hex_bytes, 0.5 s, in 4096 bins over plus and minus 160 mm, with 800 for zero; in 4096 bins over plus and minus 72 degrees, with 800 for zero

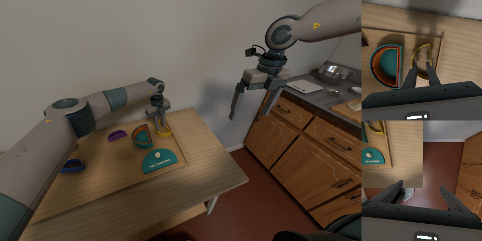R 257 316 397, 0 100 0, 97 0 23, 128. L -120 552 573, 0 100 -1, 79 0 61, 29. Base. Camera 598, 0 66 75, 100 0 0

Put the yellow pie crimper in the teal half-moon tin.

8008008008008008000008007FB8658047FE800ADE800800800
